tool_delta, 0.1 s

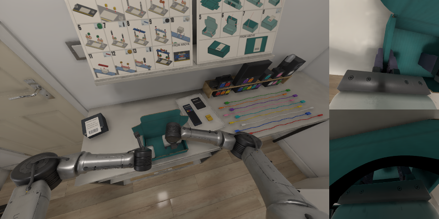R 39 655 219, 0 100 0, 97 0 25, 59. L -106 635 178, -11 88 46, 97 -1 24, 10. Base. Head -14 54. Camera 670, 0 81 59, 100 0 0

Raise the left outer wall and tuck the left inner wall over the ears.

R499501511500500500501 L493495508500502501498 B500500500
